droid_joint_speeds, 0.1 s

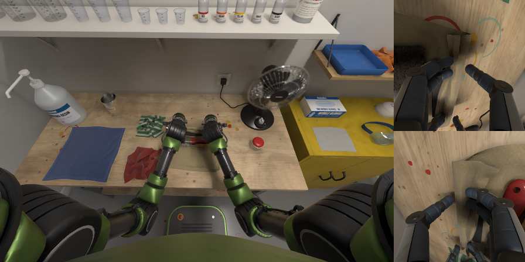R joints -24 2 105 -29 -51 -148, 585 -70 937, 37 0 -93, -93 4 -37, 20, tips 0 -19 145, 12 18 146, -12 18 147. L joints -20 2 105 -24 -49 -153, 594 92 937, 37 0 -93, 93 3 37, 20, tips 0 19 145, 12 -18 147, -12 -18 146. Torso joints 686. Base. Head 0 58. Camera 102 0 1677, 53 0 -85, 0 -100 0

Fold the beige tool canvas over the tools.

[0.03, 0.08, -0.16, 0.00, 0.08, 0.01, 0.84, 0.000, 0.000, 0.000, 0.000, 0.000, 0.000, 0.000, 0.000, 0.000, 0.04, 0.10, -0.19, 0.01, 0.09, 0.00, 0.84, 0.000, 0.000, 0.000, 0.000, 0.000, 0.000, 0.000, 0.000, 0.000, 0.000, 0.000, 0.000, 0.00, 0.00, 0.00]
